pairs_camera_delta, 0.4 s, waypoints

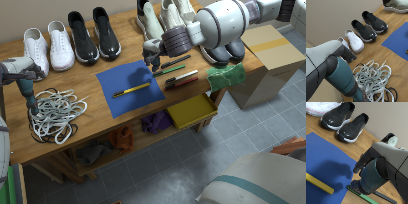R -5 -162 918, -4 52 86, -47 -76 44, 21, tips 22 37 153, 30 79 154, 6 79 155. L -369 -35 658, -2 56 82, 20 81 -55, 119, tips 22 14 152, 30 -130 154, 6 -130 154. Base. Camera 1495, 1 -56 -83

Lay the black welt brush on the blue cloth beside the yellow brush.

R: position x=+61 y=-38 z=+37 rotation rx=-0.2 ry=-0.4 rz=-1.2 grip=-1 thumb thumb_x=+0 thumb_y=+0 thumb_z=+0 index index_x=+0 index_y=+0 index_z=+0 middle middle_x=+0 middle_y=+0 middle_z=+0 | L: position x=+0 y=+0 z=+0 rotation rx=-0.1 ry=-0.1 rz=+0.0 | base forward=+0 left=+0 turn_left=+0.0
